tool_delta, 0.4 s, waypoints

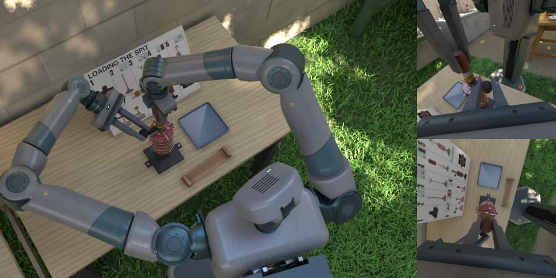R -79 1258 615, 0 100 0, 61 0 -79, 31. L -132 1314 577, 77 58 -28, -34 0 -94, 27. Base. Camera 2338, 6 92 39, 100 -6 0

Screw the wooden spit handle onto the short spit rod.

R500500502500500568516 L500500499500500500473 B500500500
